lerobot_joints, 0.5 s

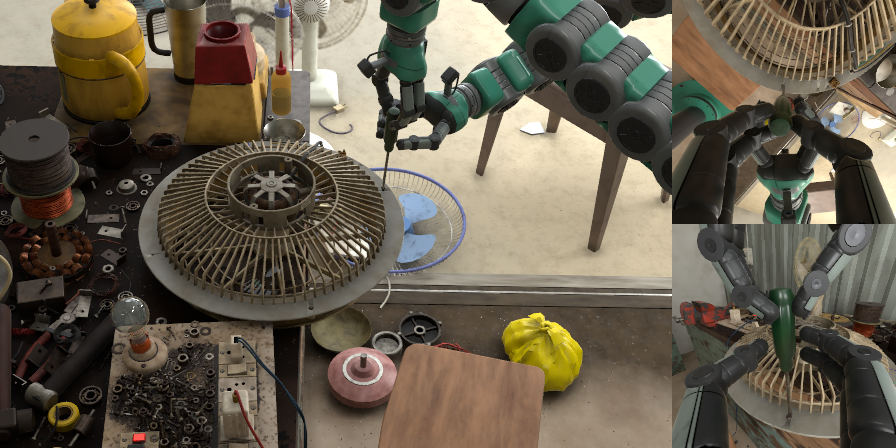R joints 29 18 -18 24 128 31 -62, 773 -60 181, 50 86 1, 86 -50 6, 31, tips 0 -25 146, 12 23 147, -12 24 146. L joints -29 24 5 -2 -4 38 161, 776 -56 226, 6 -2 -100, 81 -58 6, 11, tips 0 14 144, 12 -17 146, -12 -12 145. Camera 435 1195 1163, 24 -70 -67, -94 -35 3
{"right_j1.pos": 28.9, "right_j2.pos": 18.0, "right_j3.pos": -18.3, "right_j4.pos": 24.0, "right_j5.pos": 127.8, "right_j6.pos": 31.2, "right_j7.pos": -62.1, "right_grip.pos": 25, "right_thumb_x.pos": 0.0, "right_thumb_y.pos": -24.6, "right_thumb_z.pos": 145.6, "right_index_x.pos": 11.5, "right_index_y.pos": 23.5, "right_index_z.pos": 146.9, "right_middle_x.pos": -11.5, "right_middle_y.pos": 23.6, "right_middle_z.pos": 146.3, "left_j1.pos": -29.4, "left_j2.pos": 23.9, "left_j3.pos": 5.5, "left_j4.pos": -2.2, "left_j5.pos": -4.0, "left_j6.pos": 37.8, "left_j7.pos": 161.4, "left_grip.pos": 9, "left_thumb_x.pos": 0.0, "left_thumb_y.pos": 14.0, "left_thumb_z.pos": 144.1, "left_index_x.pos": 11.5, "left_index_y.pos": -16.9, "left_index_z.pos": 146.2, "left_middle_x.pos": -11.5, "left_middle_y.pos": -11.6, "left_middle_z.pos": 145.3}

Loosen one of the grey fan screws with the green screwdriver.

{"right_j1.pos": 28.9, "right_j2.pos": 18.0, "right_j3.pos": -18.3, "right_j4.pos": 24.0, "right_j5.pos": 127.8, "right_j6.pos": 31.2, "right_j7.pos": -62.2, "right_grip.pos": 25, "right_thumb_x.pos": 0.0, "right_thumb_y.pos": -24.2, "right_thumb_z.pos": 145.5, "right_index_x.pos": 11.5, "right_index_y.pos": 23.9, "right_index_z.pos": 146.8, "right_middle_x.pos": -11.5, "right_middle_y.pos": 23.7, "right_middle_z.pos": 146.2, "left_j1.pos": -27.5, "left_j2.pos": 23.3, "left_j3.pos": 4.3, "left_j4.pos": -1.3, "left_j5.pos": -3.6, "left_j6.pos": 37.0, "left_j7.pos": 153.1, "left_grip.pos": 0, "left_thumb_x.pos": 0.0, "left_thumb_y.pos": -10.5, "left_thumb_z.pos": 131.3, "left_index_x.pos": 11.5, "left_index_y.pos": 6.3, "left_index_z.pos": 136.1, "left_middle_x.pos": -11.5, "left_middle_y.pos": 3.4, "left_middle_z.pos": 139.3}
